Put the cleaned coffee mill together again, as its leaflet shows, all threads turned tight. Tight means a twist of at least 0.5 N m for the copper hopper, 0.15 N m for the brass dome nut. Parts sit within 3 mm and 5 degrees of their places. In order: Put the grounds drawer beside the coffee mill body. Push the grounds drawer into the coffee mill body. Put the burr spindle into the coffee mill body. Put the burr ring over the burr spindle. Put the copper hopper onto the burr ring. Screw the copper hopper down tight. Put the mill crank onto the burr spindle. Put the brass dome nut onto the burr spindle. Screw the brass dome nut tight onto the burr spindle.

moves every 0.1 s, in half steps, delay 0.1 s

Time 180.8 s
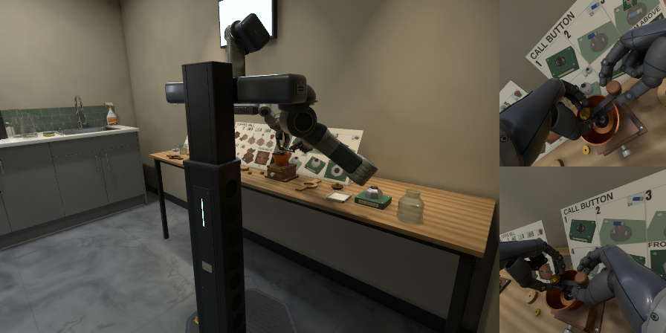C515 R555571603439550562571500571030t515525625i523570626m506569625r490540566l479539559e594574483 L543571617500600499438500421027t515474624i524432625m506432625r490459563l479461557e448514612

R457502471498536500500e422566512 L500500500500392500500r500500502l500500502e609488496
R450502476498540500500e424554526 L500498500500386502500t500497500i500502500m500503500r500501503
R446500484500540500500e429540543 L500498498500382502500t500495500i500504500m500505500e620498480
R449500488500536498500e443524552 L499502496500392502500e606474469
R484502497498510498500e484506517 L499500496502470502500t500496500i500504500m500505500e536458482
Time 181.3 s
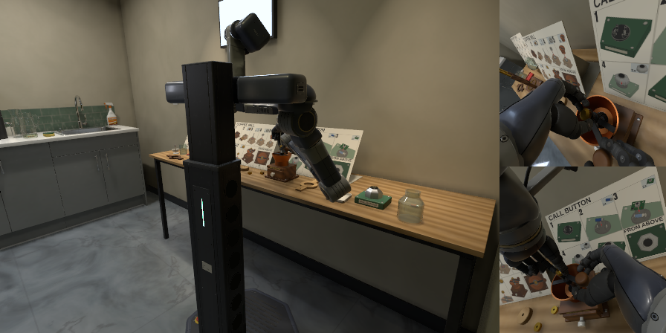C515 R544571598464550579591500541030t515525625i523570626m506569625r490540566l479539559e574587491 L543571617501600500535499406021t515471624i524435625m507436625r490459566l479461559e476511608

R526502505500478500500e528488471 L498498498500560502500t500501500i500502500m500501500
R549500511500462500500e559470456 L494500497498606502500t500495499i499501500m500503499r500500499
R552500518500460500500e578452466 L496498497500616500500t500490497i499502499m499504498r500500497l500500498
R548498525500460500500 L498498498500612500500t501485495i499504498m499506497l501500497
R543498529500462500500 L500498498500606500500t500488496i499506498r500500497
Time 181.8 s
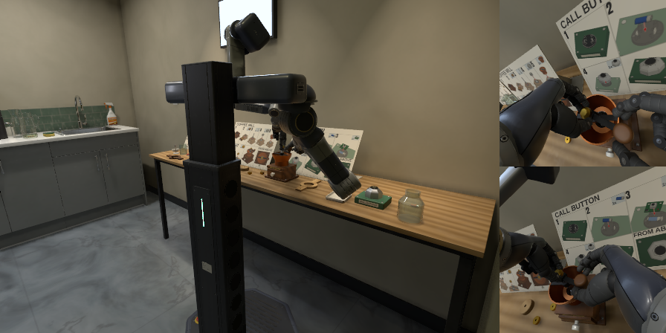C515 R553571602443550565575500566030t515524625i523570626m506569625r490540566l479539559e589578484 L542571617499600500454499411016t516468624i523436625m506438625r490459564l479460557e454507611

R537498529500466500500t499500499 L500498498498596498500t500488497i499508498m500506498r500500497l501499498
R531498528500472500500 L503496496499586496500t498491497m501503499r500500497l500500498
R525498529500474500500 L502496498498580498500t499492498i499507499m501502500r500500497l500500498
R523498531502474500500t500501500e531440530 L500496498500578498500t500490497r500500497l500500498e476540499
R520496532502474498500t500502500e507474536 L500496498500576498500t501488497i499506498m500503499l500499498
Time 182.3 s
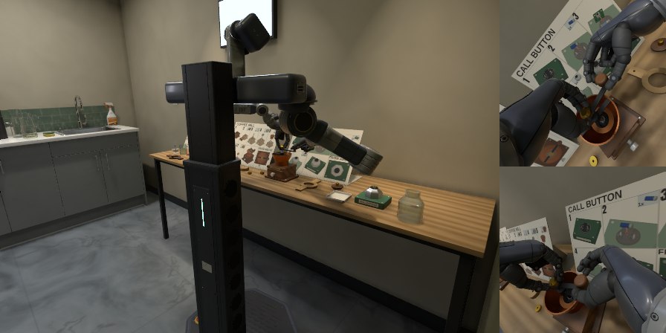C515 R560572609427550546554501584031t515523624i523570626m506569625r490540566l479539559e604558488 L542571617500600500404500472016t515469624i523437625m506439625r490460560l479460554e439517611

R514496533502476498500e489502545 L500498498500576500500t501487496m500504498r500499497l500499498
R507498536500472500500e479512555 L500498498500582500500t500493498i500503499m500502499r500500499l500500499e534576504
R502500541500468500500e472506570 L500498498500592500500t500501500i500500501m500499500r500500501l500501501
R500498533502474500500e479498559 L499498496500576500500t500502500i500499500m500498500
R498496498502500500500e500498502 L499498496502504500500t500503500i500497500m500497500
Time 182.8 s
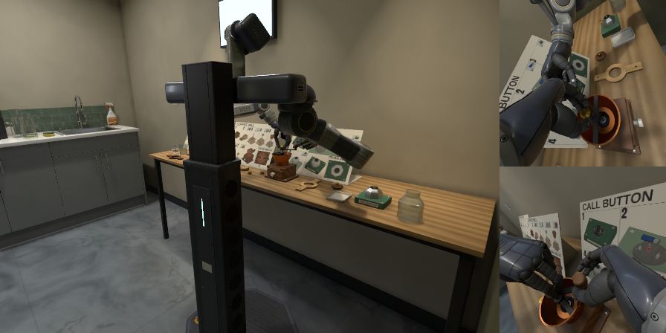C515 R561571619417550526531501595030t515524624i523570626m506569625r490540566l479539559e600558502 L543571617500600499410501544019t515471624i524436626m506438625r490459559l478460553e447530612

R499496463500524498500e519500451 L497498495502436502500t499503500i500496500m500496500
R493496450500532498500e524494437 L495496493500414500500
R488498455500530500500t500499500e522486449 L497496493500418498500t500502500i500498500m500496500r500500502l500500502e472464497
R487500463500526500500 L500500498500420500500r500501504l501501502
R484502466500524502500 L502502500500422500500r500500504l501501503
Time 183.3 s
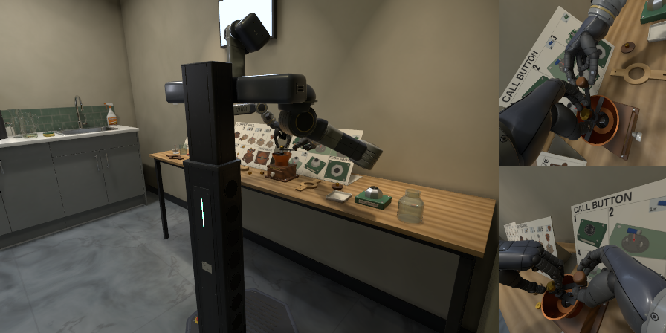C515 R560571610427551546553500585030t515524624i523570626m506569625r490540566l479539559e605557489 L542571617500600500403500477027t515474624i524432626m506433625r490460561l478461555e439521611

R480500468500526502500 L502500498500422500500r500500504l501501503
R476498467500526500500 L498498498500420500500l500500502
R472498466500530500500 L498498498500414500500l500500502e562468504
R466500467500532500500 L500498498500404500500r500500501
R459500470500536498500e425570508 L502498498500396500500e602482499
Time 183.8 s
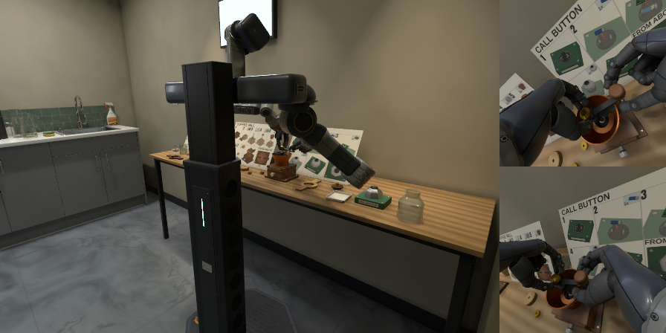C515 R554571602441550564574500568031t515524624i523570626m506569625r490540566l479539559e592576483 L543571617500600500448500415027t515474624i524432626m506432625r491460565l479461559e451512612

R452500475498538498500e423560522 L500500498500388500500
R449500480500540500500e425548539 L500498500500384502500t500496501i500505500m500504501l500499501
R445502488500540500500e435532553 L498500498500382502500e615496473
Re465512534 L499500496500434502500t500495500i500506500m500505500e568462474
R510500502498490498500 L499498496500528502500i500502499m500502499
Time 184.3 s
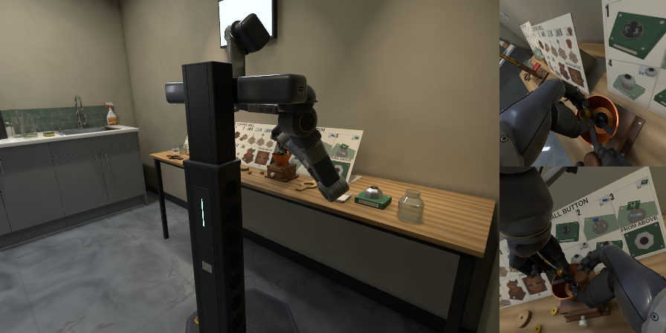C515 R543571598464550579591501541031t515524624i523570626m506569625r490540566l479539559e575587491 L543571617501600500536500407020t515471625i524437626m506435626r491460566l479461560e477508607

R543500508500468498500 L496500497500592502500t501492498i500504499m500504498r499500499l500500499
R550500516500460500500 L494500497500614500500t501488496i499505498m500506497r500500497l500500497e390496520
R549500521500460500500t500501500 L496498497500614500500t500485495i499507498m500507497
R544500527500460500500e589422490 L498498500498608500500t499487496m500507498r500500497l501500497e393514506
R537498529500464500500e587410502 L498498500498602500500r500500497l501499498
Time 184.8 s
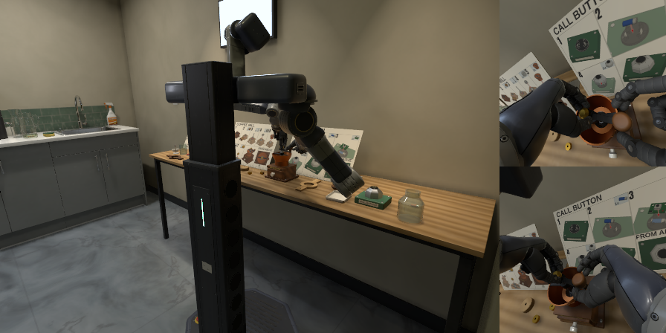C515 R554571602440550563572500569031t515523624i523570626m506569625r490540566l479539559e592575483 L543571617499600500445499417015t517468624i524439625m506437625r490460563l479461557e452506611

R531496530500470500500 L498496500500590498500l501499498
R525498529500472500500 L498496500500580498500t498488496r500500497l500500498
R523498529500474500500t500502500e540430528 L498498502498576498500
R520496532500476500500e516460534 L498498502498576498500r500499497l500500498
R514496535502476500500e496490540 L500496502500576498500
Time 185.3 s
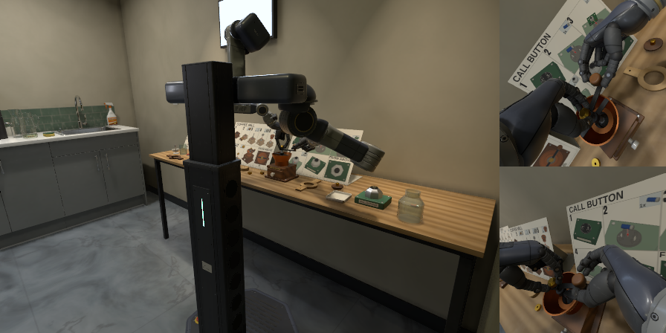C515 R560571610426550544552501585032t515523625i523570626m506569625r490540566l479539559e605556489 L542571617499600500402499479015t517468624i524439625m506437625r490460559l479460554e439516611

R509498536502474498500e483512548 L500496500500578498500t498491497i499504499m500505498e520588504
R505500540500470498500 L502496502498586500500t499497500i500501500m500501500r500501501e549618501
R500500543500468500500 L500498502498596500500t499501500i500499500m500499500l500500501
R496498532502476500500 L500500500498572500500t498502500i500498500m500497500
Rt501502500 L500498498498532498500t499503500i500497500m500496500
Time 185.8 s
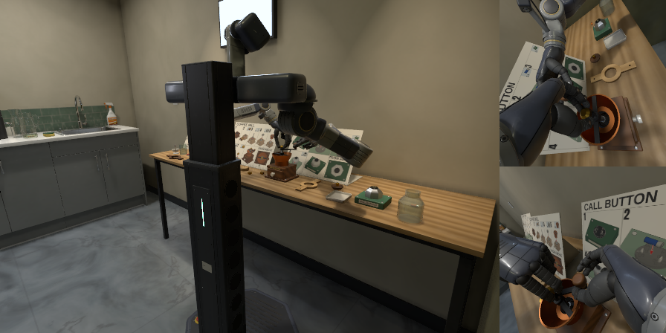C515 R561571620417550524528500596030t515524625i523570626m506569625r490540566l479539559e599557504 L543571618500600500414500551019t518471625i524437625m506436625r491460559l479460554e450534611

R498496498 Lt499502499i500497499m500495500
R499496496500500500500t500501500 L497496493t500502499m500497500
Rt500499500 Lt499502500i500498500r500500502l500500501
Li500498501l500501504
Lt498501501r499499504
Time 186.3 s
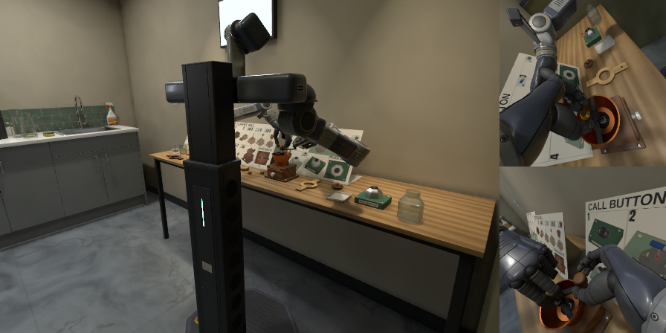C515 R561571620417550524527500596030t515525625i523570626m506569625r490540566l479539559e599557505 L543571617501600500416501554027t517474624i524433625m506432625r491460560l478460555e450535611

Li500499500r499499504l501501504
R499498496
Lr500500502
R501498496 Lr500500502l500500501
hold
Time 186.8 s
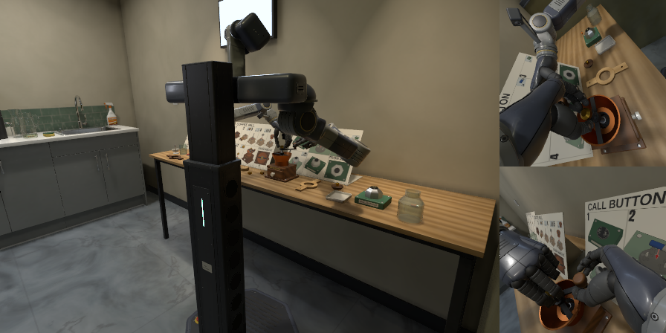C515 R561571620417550524527500596030t515525625i523570626m506569625r490540566l479539559e599557504 L543571617501600500416501554027t515474625i524432625m506432625r490460565l479461559e450535611

hold
R498498477500516500500 L498500500500458498500
R498500457500532500500 L498502500499416496500
R493498450500534500500 L495498495499406494500
R487498453500530500500 L497496493499414496500
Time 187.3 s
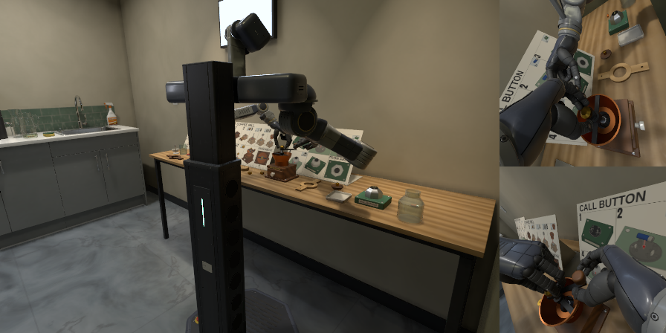C515 R561571614422550538544500590030t515525625i523570626m506569625r490540566l479539559e603557493 L542571617503600500400503509027t515474625i524432625m506432625r490460566l479461560e440535610

R484500456500530500500e516490456 L501498496500418498500e493512497
R479502459500528500500e493530464 L503502496500418500500e524554492
R475500463500528500500e456580473 L502500498500416500500e551578489
R479496470500528500500e438592482 L500496500500424500500t500494500i500505501m500506500e561572487
R489496482500518500500 L498498498500456500500i500511501m500511500
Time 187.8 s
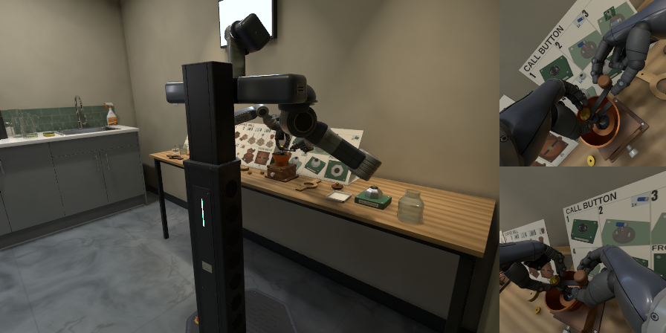C515 R557571604436550558567500575030t515525625i523570626m506569625r490540566l479539559e597569483 L543571617503600502421504438026t515473625i524433625m506433625r490460566l479461560e446548608

L498500498500484500500t500494500
Lt500500499i499507499m500500499
Lt501488497i499503498m500502498l500500499
Lt502476492i498507496m500508496r500500497l501500497
Lt502474491i498509496m500510496
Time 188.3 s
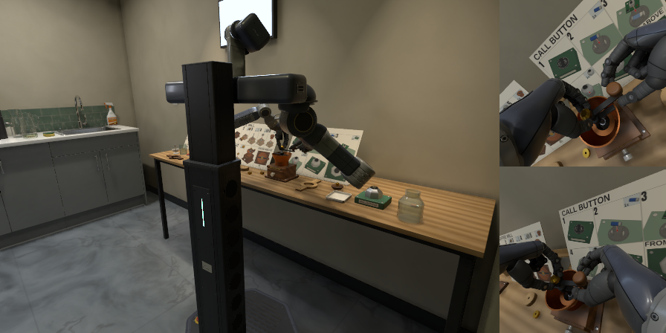C515 R556571604437550559569500573030t515525625i523570626m506569625r490540566l479539559e596571483 L543571617503600502426504433015t515470625i524440625m506438625r490460565l479461559e448549607

L498498498i498510496r500500497
L498498498500510500500t502478492r500500497l501499497
L498498498500538502500
L498498498500562500500m499511495r500500497
L498498500500572500500r500499497l500500498
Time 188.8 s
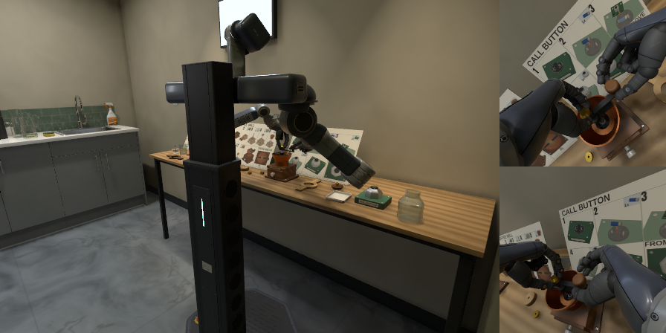C515 R556571603437550559569500573031t515524625i523570626m506569625r490540566l479539559e596571483 L543571617503600502411503454014t517468624i524440625m506438625r490460561l479460555e445550607

L498498500500566500500
L500498498500538498500t497479492i498512496m500510496r500499497l500500498
Lt496476491i497514495m500511495l500499498
R500500498t499502499 Lt495473489i497515495m500511495r500499498
Lt495471488i497516494m500512494
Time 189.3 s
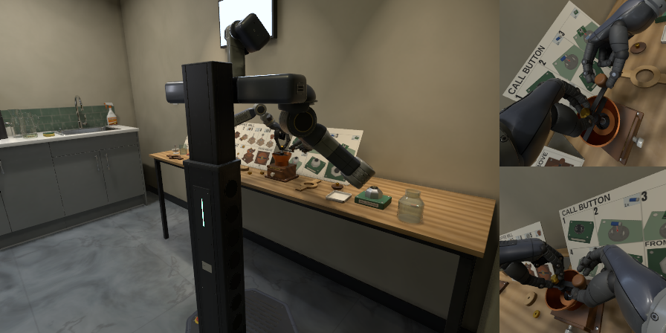C515 R556571603437550559569500573032t515523625i523570626m506569625r490540566l479539559e596571483 L543571617504600501402504482013t520467624i524439625m505440625r490458557l479459552e443550606

Rt499503499 Lr499499499l500499499
L498498498500502500500i497515494r499499499
L498498498500516500500t495472487m500513494
Rt499503500 L498498500500534500500
L500498500500540500500
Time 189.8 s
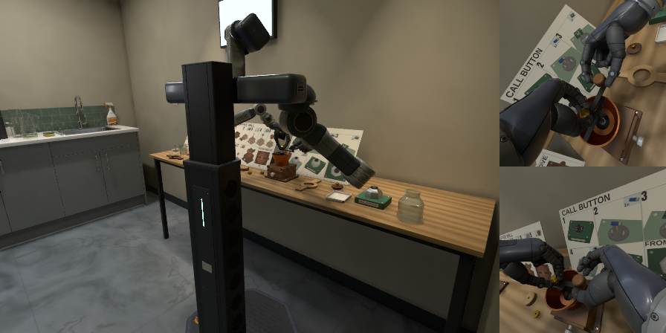C515 R556571603437550559569500573032t515523624i523570626m506569625r490540566l479539559e596571483 L542571617504600500400504494013t520467624i524439626m506439625r490457556l478458551e444550606

Rt499504500 L500496500500536500500t494472488e511488506
L500496500500524500500
Lt493472488
Rt499505499
hold
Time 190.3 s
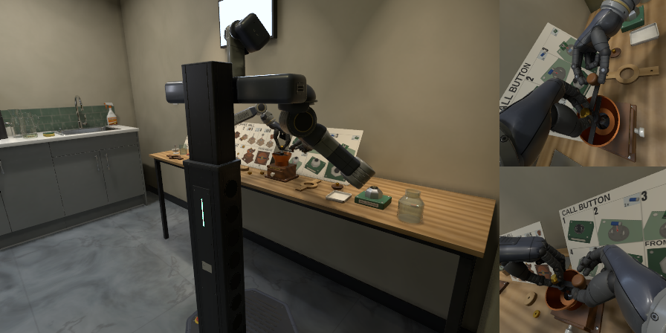C515 R556571603437550559569500573032t515523625i523570626m506569625r490540566l479539559e596571483 L543571617503600499401504512013t520467624i523439626m506440625r490457556l478458551e445549607

Lt491472488
Rt499505499 L498498498502512500500
L498498498502528500500
L500498500500534500500
L500498500500532500500
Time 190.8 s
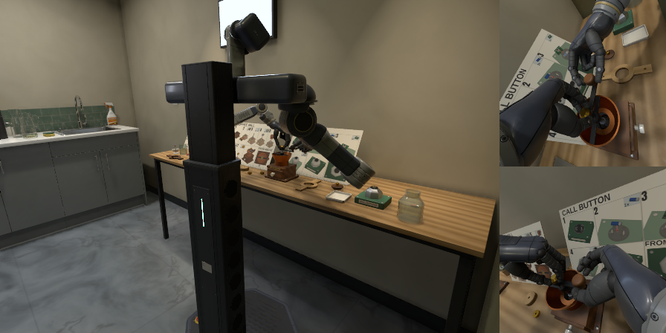C515 R556571603437550559568500573031t515524625i523570626m506569625r490540566l479539559e596571483 L542571617503600499404503527013t519467624i523440625m506439625r490457556l478458551e448549607

L500496500500520500500t491472488
hold
Lt490472488i498512496m500514493
Rt498505499
hold
L502496502500508498500
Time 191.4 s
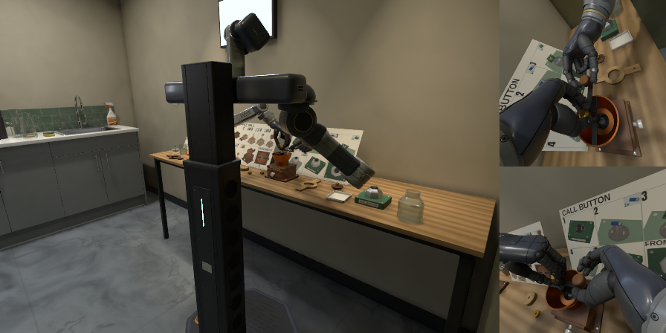C515 R556571603437550559568500573030t515524624i523570626m506569625r490540566l479539559e596571483 L542571617503600498407503535012t518467624i524442625m506438625r490457556l478458551e449548608

L502496502500516498500t489473487i498511495
L502496500502516500500
L502496500502514500500
L502496500500510500500t488473487i498509496m500516492
hold
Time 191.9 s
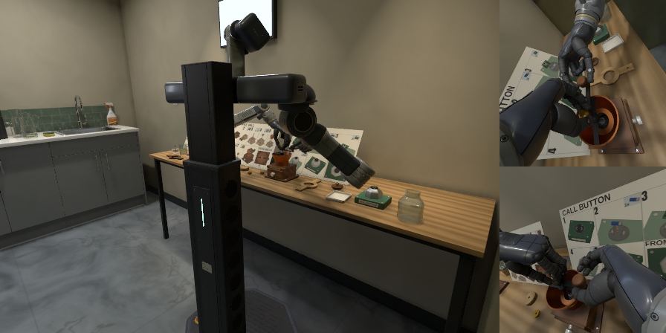C515 R556571603437550559568500573030t515524624i523570626m506569625r490540566l479539559e596571483 L542571617503600498411503546011t518466624i524443624m506438625r490457556l478458551e452547608

hold
hold
Li498508497m500515493
hold
hold
L500500498500500500500
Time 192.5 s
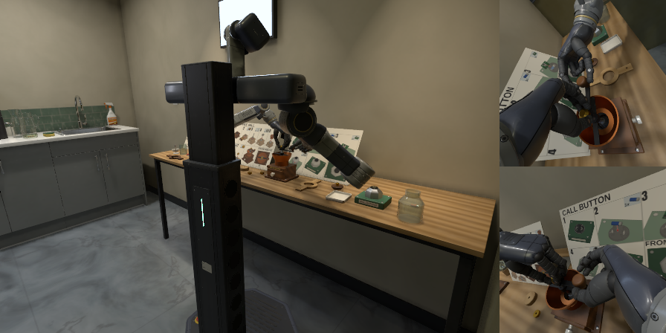C515 R556571603437550559568500573031t515524624i523570626m506569625r490540566l479539559e596571483 L542571617503600498412503546012t518467624i525442624m507438625r490457556l478458551e452547608

hold
hold
hold
Rt499505499 L500500498500500500500
hold
Rt499506498
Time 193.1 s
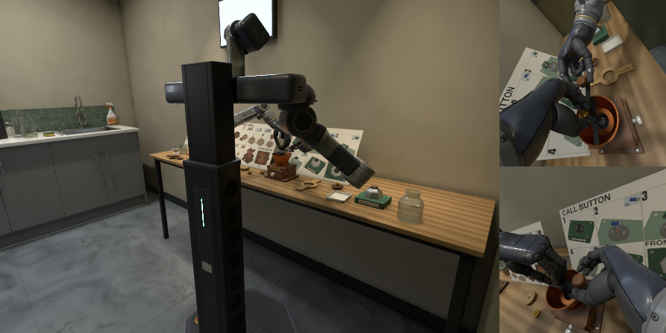C515 R556571603437550559568500573031t515524624i523570626m506569625r490540566l479539559e596571483 L542571617503600498411504545012t518466624i525443624m507437625r490457556l478458551e451548608

hold
Lt490477490i498506498m499513494
L502498500500490500500t495490497i499503499m500506498
L502496500500474500500t500501500i500499500m500499500
L502496500500464500500t500502500i500498500m500498500
Rt500503500 L502494500500462500500t499503500i500497500m500497500
